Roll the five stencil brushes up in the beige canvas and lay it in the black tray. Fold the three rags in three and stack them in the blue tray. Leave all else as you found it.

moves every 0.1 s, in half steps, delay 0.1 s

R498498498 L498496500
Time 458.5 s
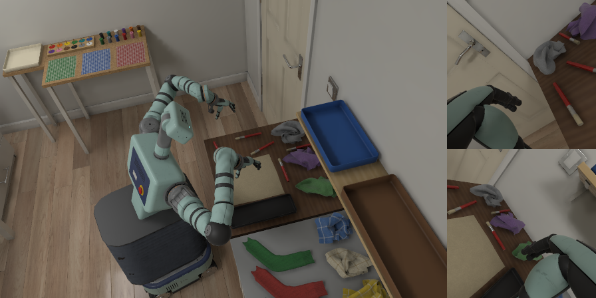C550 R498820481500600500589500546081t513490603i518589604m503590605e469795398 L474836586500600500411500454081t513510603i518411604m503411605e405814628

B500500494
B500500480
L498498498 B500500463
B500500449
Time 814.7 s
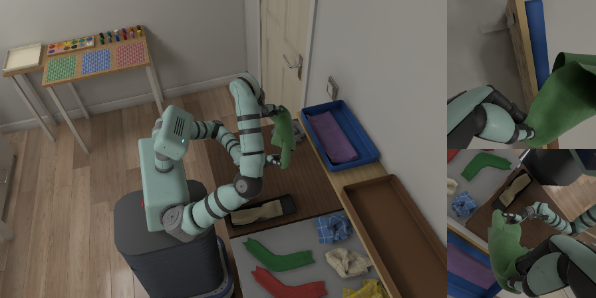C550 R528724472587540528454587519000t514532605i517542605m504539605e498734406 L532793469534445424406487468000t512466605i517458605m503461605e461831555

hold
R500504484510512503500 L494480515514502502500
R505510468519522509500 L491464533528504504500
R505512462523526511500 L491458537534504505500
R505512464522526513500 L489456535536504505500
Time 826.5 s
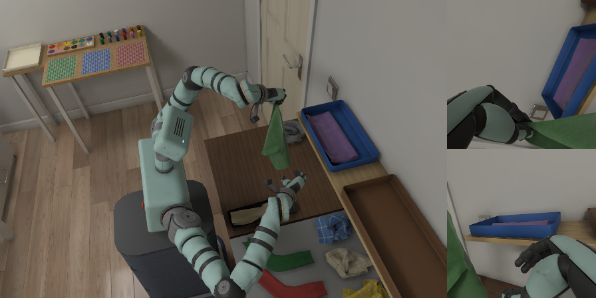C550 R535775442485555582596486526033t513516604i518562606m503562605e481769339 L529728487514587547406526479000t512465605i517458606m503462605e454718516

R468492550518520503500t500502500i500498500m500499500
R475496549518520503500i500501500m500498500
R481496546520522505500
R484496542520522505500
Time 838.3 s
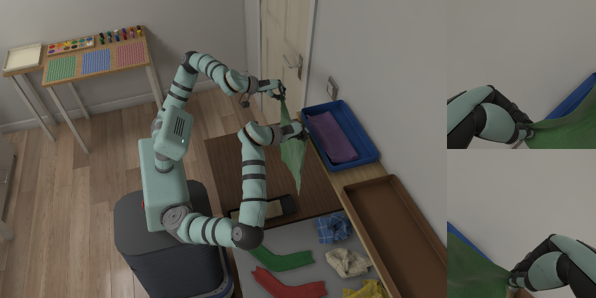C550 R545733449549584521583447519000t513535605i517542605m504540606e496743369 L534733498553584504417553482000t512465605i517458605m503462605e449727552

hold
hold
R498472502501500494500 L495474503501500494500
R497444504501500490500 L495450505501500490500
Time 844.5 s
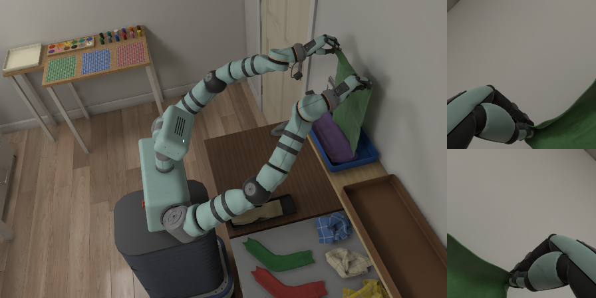C550 R592696463586543529542410509000t513535605i517542605m504540606e504742405 L580696513590543512458590491000t512465605i517458605m503462605e471735531

R482510497497500506500 L482512497499500506500
R480512495499500508500 L480512497499500506500
R475516494498500512500 L475516494498500512500
R469518493496500516500 L469518491496500516500
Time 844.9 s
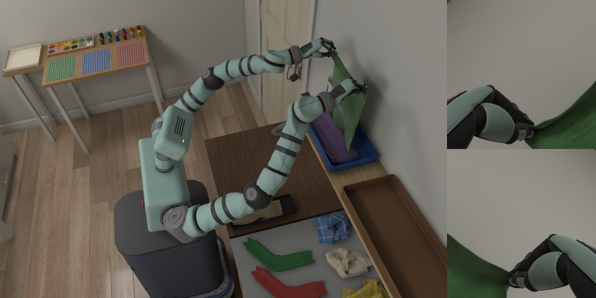C550 R589699463583547529546412510000t513535605i517542605m504540606e505743402 L577699513588547511454588490000t512465605i517458605m503462605e469735534

R463520491495500518500 L463522491495500518500e481490517
R459524490495500518500e496496473 L459524490495500518500
R459526490495500518500 L459524490495500518500
R463524491495500518500 L461524492495500518500
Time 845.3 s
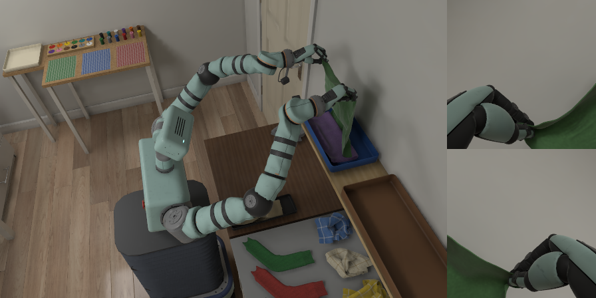C550 R580705461576559527558420513000t513535605i517542605m504540606e504743394 L568706511580559510442580487000t512465605i517458605m503462605e464732540

R469524491496500516500 L469524493498500516500
R473522494498500512500 L475524494498500512500
R475522494499500510500 L475522494499500510500
R477522495497498510500 L475522494497500510500
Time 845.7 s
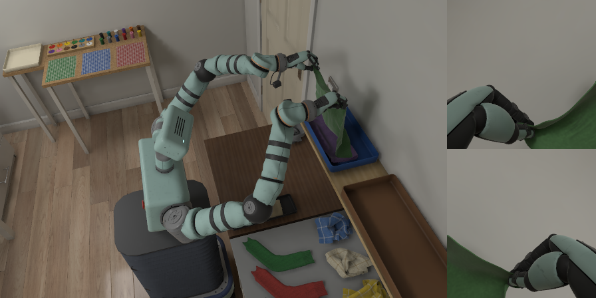C550 R575711459571566526565425514000t513535605i517542605m504540606e504743390 L563712509575566509435575486000t512465605i517458605m503462605e461732543

R477520493497500510500 L477520495497500510500
R479520495499500510500 L479520495499500510500
R482520495499500510500 L482520495499500510500
R484518496497500510500 L486518496499500510500
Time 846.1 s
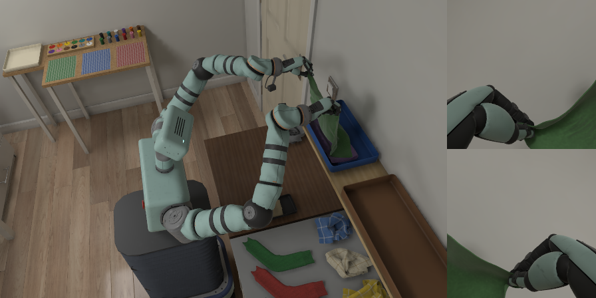C550 R570717458565572525570431516000t513535605i517542605m504540606e503744386 L558718508569572507430569484000t512465605i517458605m503462605e459732547

R490510499 L490510499
hold
hold
L496498499
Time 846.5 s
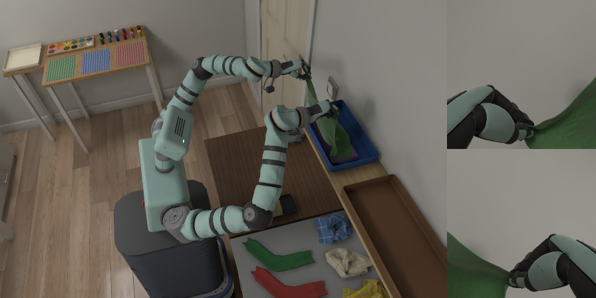C550 R569719458563574524572433516000t513535605i517542605m504540606e503744386 L557719508567574507428567484000t512465605i517458605m503462605e459732547

hold
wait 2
L498496500
hold
L498496498
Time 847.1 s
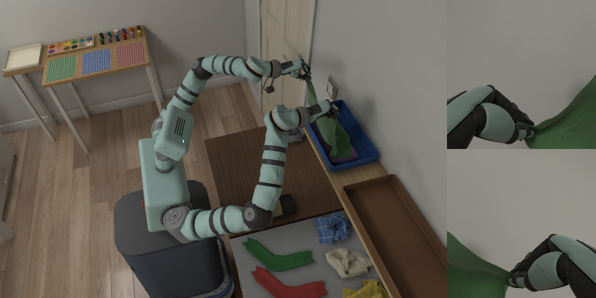C550 R569718458563574524572433516000t513535605i517542605m504540606e503744386 L557719508567574507428567484000t512465605i517458605m503462605e459732547

hold
hold
hold
R506480503501500496500 L506480503501500494500
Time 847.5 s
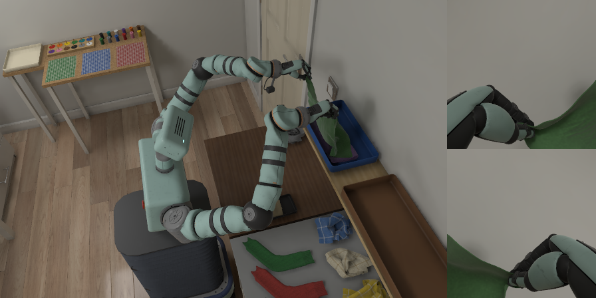C550 R569718458563574524572433516000t513535605i517542605m504540606e503744386 L557719507567574507428567484000t512465605i517458605m503462605e459732547

R515464506503500490500 L515466506501500490500
R519462507504500488500 L519462507502500488500
R521464505502500488500 L521462505502500488500
R521462505502500486500 L521462505504500486500
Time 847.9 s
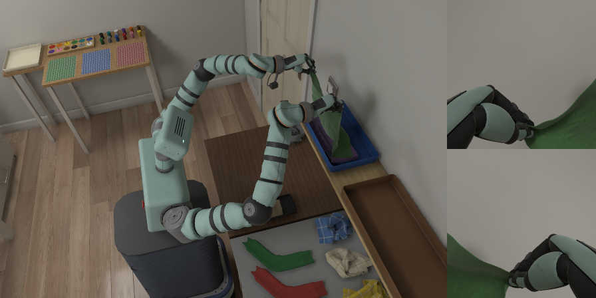C550 R573712459568569525568428515000t513535605i517542605m504540606e503743389 L561713509572569508433572485000t512465605i517458605m503462605e461732544

R521462505504500486500 L521464505504500486500
R521464507504500484500 L521464507504500484500
R521464507505500482500 L521464507505500482500e513502482
R523464507505500480500 L523464507503500480500e513502480
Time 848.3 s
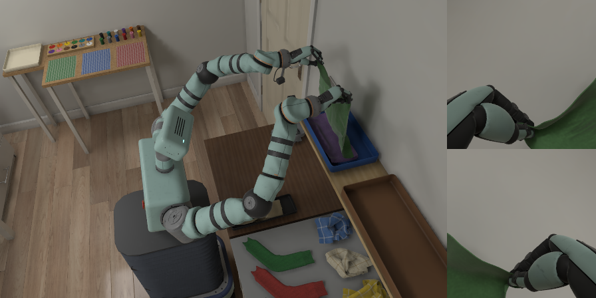C550 R580703461575560527559420513000t513535605i517542605m504540606e504742395 L568704511580560510442580487000t512465605i517458605m503462605e464732539

R523464507505500480500 L523464505503500480500
R525470506505502480500 L523468507505500482500
R525472506505502482500 L525470506505500482500
R525474506504500484500 L525474506504500484500
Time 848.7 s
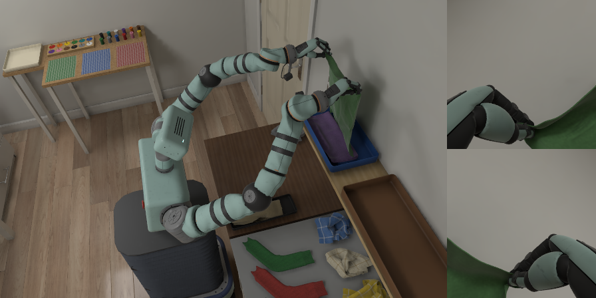C550 R587696462583548528547413510000t513535605i517542605m504540606e504742401 L575697512587548511453588490000t512465605i517458605m503462605e467733534

R525476506502500488500 L525476508502500488500
R523480507501500490500 L523480507501500490500
R523484507503500490500 L523486505501500490500
R523494505503500492500 L525494508501500490500
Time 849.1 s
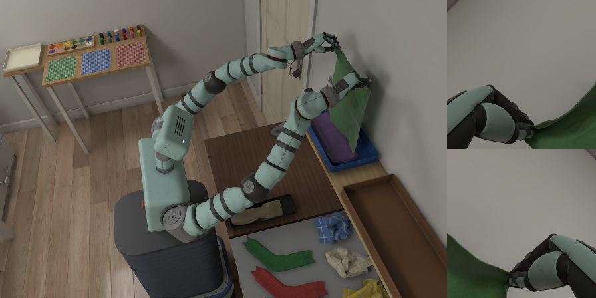C550 R592692464586542529541409509000t513535605i517542605m504540606e503741407 L580693513590542512459591491000t512465605i517458605m503462605e471734528

R523502505501500492500 L525502508503500492500
R520508505501500494500 L520508505503500494500
R514512504501500496500 L514512502501500496500
R506514501503500496500 L506514503
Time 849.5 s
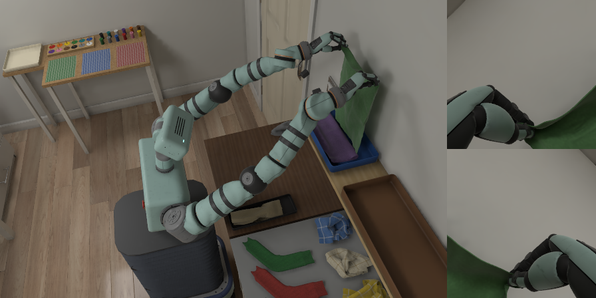C550 R598694465588538530537408509000t513535605i517542605m504540606e502741415 L587694515592538512463593492000t512465605i517458605m503462605e475738518

R500514500 L498516502
R498518502 L494518501500500498500
R496518501 L494520501
R496512499 L496514501
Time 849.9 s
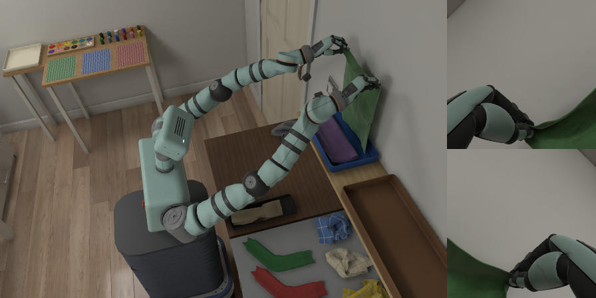C550 R600697465588537530536407508000t513535605i517542605m504540606e504744413 L588698515592537512464593492000t512465605i517458605m503462605e476739522

hold
hold
L492498499
hold
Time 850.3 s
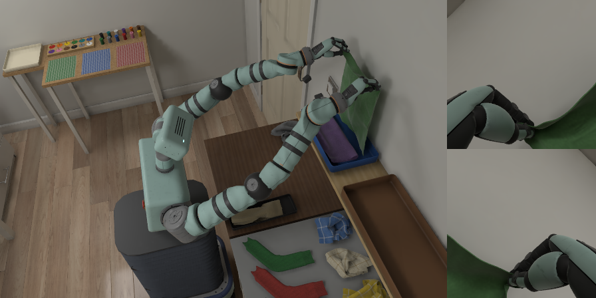C550 R600699465588537530536407508000t513535605i517542605m504540606e505745411 L588699515592537512464593492000t512465605i517458605m503462605e476740524

hold
hold
hold
L492500499
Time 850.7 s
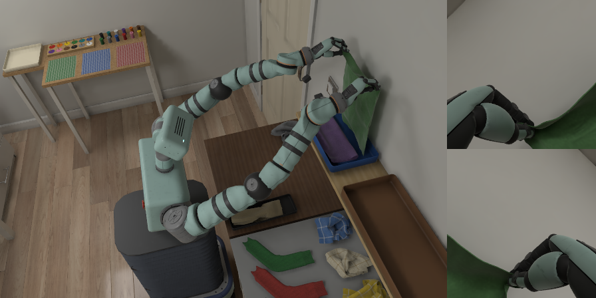C550 R600699465588537530536407508000t513535605i517542605m504540606e505745411 L588699515592537512464593492000t512465605i517458605m503462605e476740524

R492500497
hold
hold
hold
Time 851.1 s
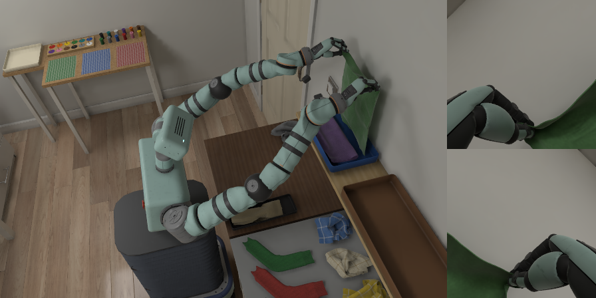C550 R600699465588537530536407508000t513535605i517542605m504540606e505745410 L588700515592537512464593492000t512465605i517458605m503462605e475740525

hold
hold
hold
hold
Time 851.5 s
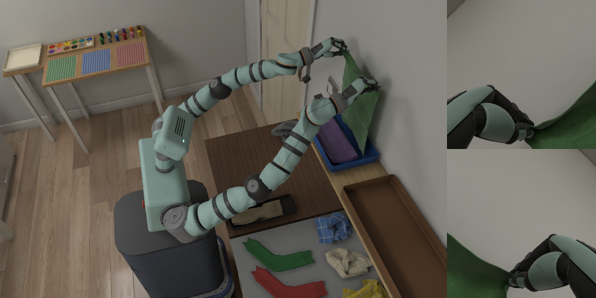C550 R600699465588537530536407508000t513535605i517542605m504540606e505745410 L588700515592537512464593492000t512465605i517458605m503462605e475740525

R494496499 L492498499
R486496498 L484496498
R478494497500500502500 L478494497500500502500
R477492495497500504500 L476494497499500504500e488488512
R477492493 L474496496
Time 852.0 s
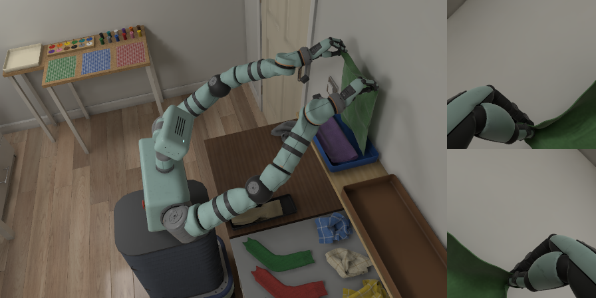C550 R598698465588537530537407508000t513535605i517542605m504540606e506745408 L586699515592537512463593492000t512465605i517458605m503462605e474739528

R477496495500500502500e498496484 L475496494500500502500
R478498497499500504500 L478496497499500504500
R479498495499500506500 L480498495497500506500
R479498495499500506500 L478498497497500506500
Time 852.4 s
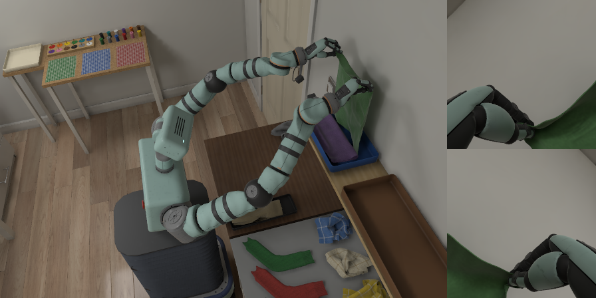C550 R594698464587540529539408509000t513535605i517542605m504540606e505744404 L582699514591540512461592492000t512465605i517458605m503462605e471736532

R480498497499500506500 L479500495499500506500
R480500497497500506500 L479500495499500506500
R479502495497500506500 L478502497499500506500
R479502495499500506500 L478504497499500506500
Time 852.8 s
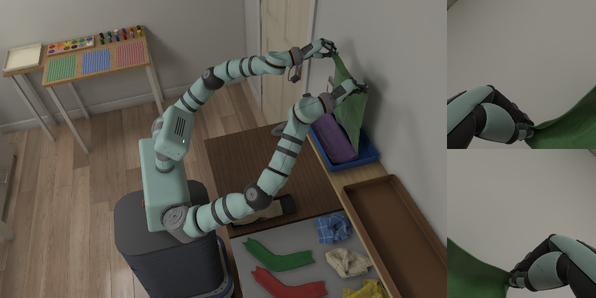C550 R590698463585544529543410510000t513535605i517542605m504540606e505744401 L578699513589544512457590491000t512465605i517458605m503462605e469735535

R479504495499500508500 L479504495497500510500
R477506495496500512500 L477506495496500512500
R473510494496500514500 L475510494498500514500
R471514494498500514500 L473514494498500514500
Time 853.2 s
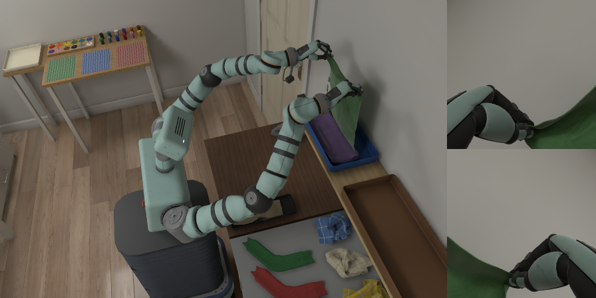C550 R585701462581551528550414511000t513535605i517542605m504540606e504743397 L573702512585551511450586489000t512465605i517458605m503462605e466733538

R473518492498500514500 L471518494496500514500e486490510
R473520492496500514500 L471520494496500514500
R473520494496500514500 L473520494498500514500
R475518494496500514500 L475518494498500514500
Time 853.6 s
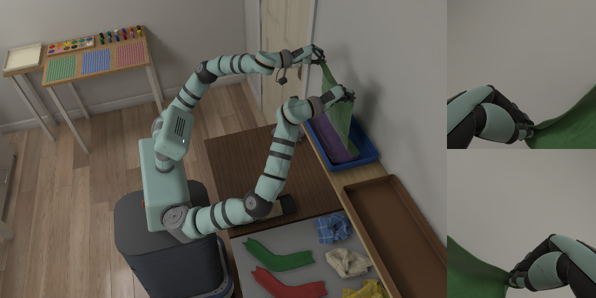C550 R580705460577559527557419513000t513535605i517542605m504540606e504743394 L568706510581559509443581487000t512465605i517458605m503462605e463731541

R477518495496498512500 L477518495496500512500
R479518495498498512500 L479518495497500510500
R479518495499500510500 L479518495499500510500
R479520495497500510500 L479520495499500510500
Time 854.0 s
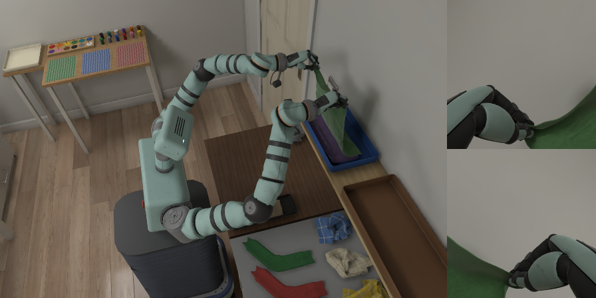C550 R575710459570566526565426515000t513535605i517542605m504540606e504744390 L563711509575566508435575486000t512465605i517458605m503462605e460730544

R479520495497500510500 L479520495499500510500
R479520495499500510500 L479520495499500510500
R480520495499500510500 L480520495497500510500
R482518495497500508500e497500490 L482520497497500510500
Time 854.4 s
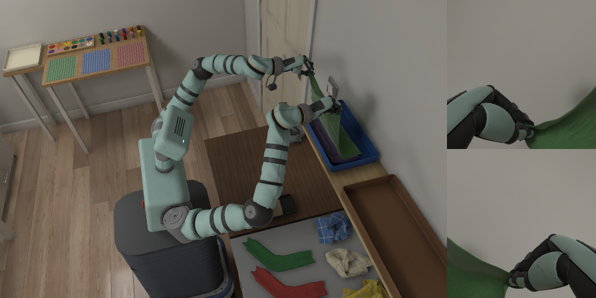C550 R571716458565571525570430516000t513535605i517542605m504540606e504745387 L559717508570571507430570485000t512465605i517458605m503462605e458730546

R488510496497500506500e497498493 L488512498
hold
hold
R498498502
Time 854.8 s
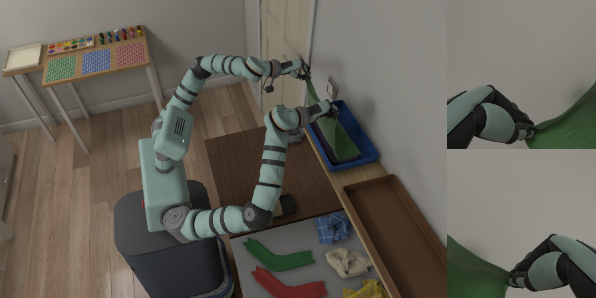C550 R569718457563574524572433517000t513535605i517542605m504540606e503744386 L557719508567574506428567484000t512465605i517458605m503462605e458730547

hold
hold
L498496500
R498494502 L498494500
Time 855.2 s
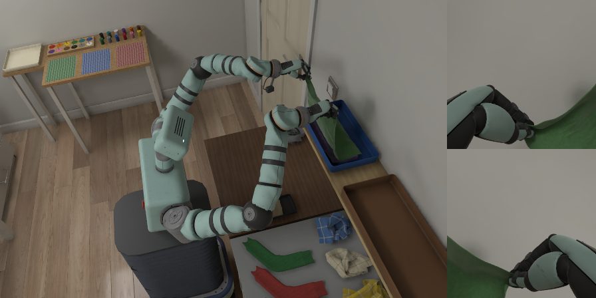C550 R569718458563574524572433517000t513535605i517542605m504540606e503744386 L557719508567574506428567484000t512465605i517458605m503462605e458730547

hold
hold
R496498499
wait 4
R504504501 L504504503
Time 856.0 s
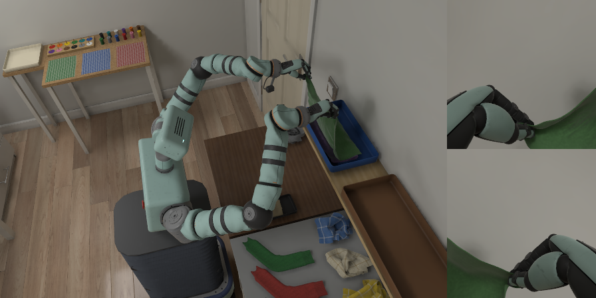C550 R569718458563574524572433517000t513535605i517542605m504540606e503744386 L557719508567574506428567484000t512465605i517458605m503462605e458730547

R510512501500500502500 L510512503500500502500
R514518504499500504500 L514516504499500504500
R516518504499500504500 L516518502499500504500
R518516505 L518518503
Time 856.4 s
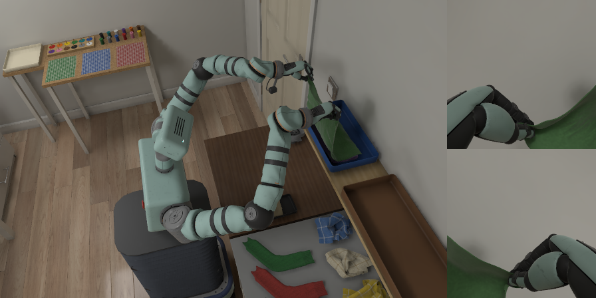C550 R572722458561575524574434517000t513535605i517542605m504540606e504745386 L560722508566575506427566484000t512465605i517458605m503462605e459732546

R518516505500500502500 L520516505500500502500
R520518505499500504500 L520516505499500504500
R521518505 L521518505
R525518506 L525520506
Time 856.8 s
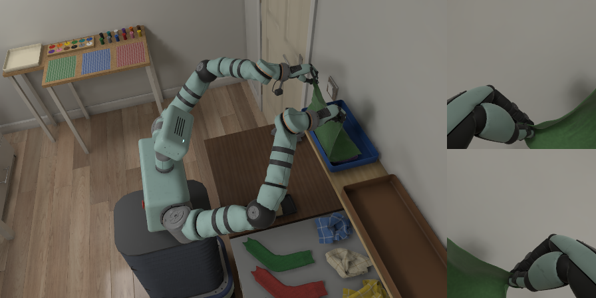C550 R577726460560577524575436517000t513535605i517542605m504540606e506747388 L565727509564577506425564483000t512465605i517458605m503462605e463734545

R529520506 L527520506
R533522507500500498500 L533522509500500498500
R535520509 L535520509501500496500
R535520509501500496500 L537522507e523518483
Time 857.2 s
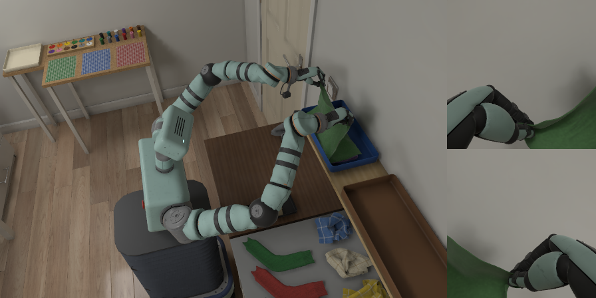C550 R584731461560576524575436517000t513535605i517542605m504540606e508751391 L573732511564576506425564483000t512465605i517458605m503462605e467737544

R535522509 L537520509500500498500
R533522507 L533520507501500496500
R531522507501500496500 L529522506
R525522506 L525522508
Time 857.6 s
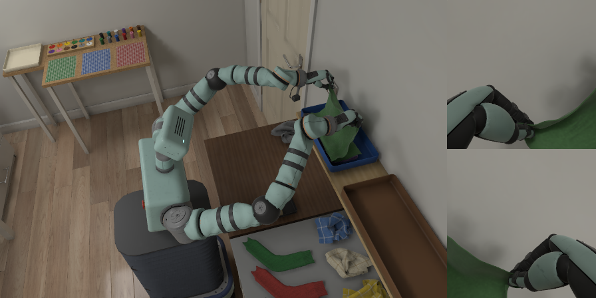C550 R594737463562575524573434517000t513535605i517542605m504540606e510755396 L582738513566575506427566484000t512465605i517458605m503462605e472742540

R521522505 L521524505500500498500
R520522505 L520522505
R518524505500502498500 L518522505500500498500
R516524504 L516524502
